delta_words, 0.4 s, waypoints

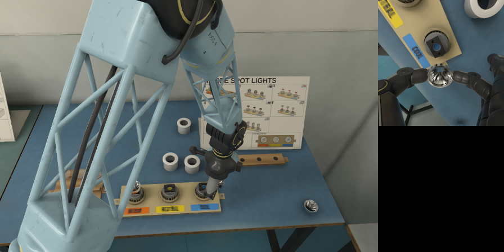R 112 790 485, 1 100 0, 44 -1 90, 40, tips 0 -34 158, 30 95 176, 0 29 160, -30 98 175. Base. Camera 873, 2 72 69, 100 -2 0

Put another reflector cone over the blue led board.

R left 40 down 2 away 8 ccw 1 close 15t500505498i500500500m500492497r500500500 B500500500
